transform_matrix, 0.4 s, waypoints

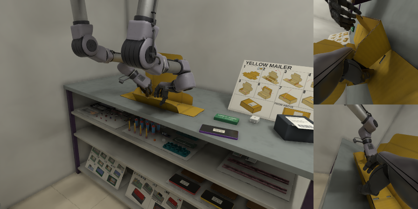R 281 -68 65, 6 44 -90, 46 79 41, 46, tips 15 16 124, 23 78 126, 5 78 126, -14 78 122, -35 78 109. L 414 112 26, 55 1 -84, 2 100 2, 0, tips 13 -39 124, 21 -51 125, 5 -50 122, -12 -43 55, -28 -40 50. Base. Camera -562 -643 406, 77 54 -34, 58 -81 3
right matrix: -0.885 0.462 0.060 0.281 0.439 0.785 0.436 -0.068 0.154 0.413 -0.898 0.065; gripper: 0.046; thumb: 0.015 0.016 0.124; index: 0.023 0.078 0.126; middle: 0.005 0.078 0.126; ring: -0.014 0.078 0.122; little: -0.035 0.078 0.109
left matrix: -0.835 0.017 0.550 0.414 0.025 1.000 0.007 0.112 -0.550 0.020 -0.835 0.026; gripper: 0.000; thumb: 0.013 -0.039 0.124; index: 0.021 -0.051 0.125; middle: 0.005 -0.050 0.122; ring: -0.012 -0.043 0.055; little: -0.028 -0.040 0.050
base: 0.000 0.000 0.000

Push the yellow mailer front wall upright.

right matrix: -0.885 0.463 0.058 0.316 0.437 0.780 0.447 -0.066 0.161 0.421 -0.893 0.071; gripper: 0.047; thumb: 0.014 0.016 0.124; little: -0.034 0.078 0.110
left matrix: -0.849 0.023 0.529 0.411 0.030 1.000 0.003 0.111 -0.528 0.019 -0.849 0.012; thumb: 0.021 -0.079 0.100; index: 0.019 -0.029 0.113; middle: 0.005 -0.033 0.114
